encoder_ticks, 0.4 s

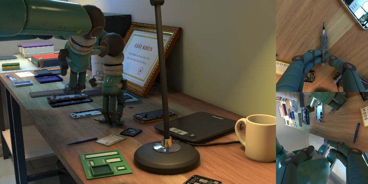R joints 111 124 -80 127 151 -68 101, 345 -263 172, -6 71 -71, 7 -70 -71, 40, tips 0 -29 146, 12 28 146, -12 28 146. L joints 134 -1 -98 42 -66 78 106, 502 -211 16, 0 0 -100, 78 62 0, 5, tips 0 14 145, 12 -8 146, -12 -7 146. Torso joints 322. Base. Camera 71 -1256 391, 43 87 -25, 89 -45 -2
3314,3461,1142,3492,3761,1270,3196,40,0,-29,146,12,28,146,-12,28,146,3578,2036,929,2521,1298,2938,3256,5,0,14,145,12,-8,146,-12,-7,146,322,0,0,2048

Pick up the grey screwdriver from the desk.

3314,3461,1141,3491,3762,1270,3196,40,0,-29,145,12,28,147,-12,28,147,3578,2036,931,2520,1300,2941,3254,0,0,4,141,12,-2,144,-12,-1,144,322,0,0,2048
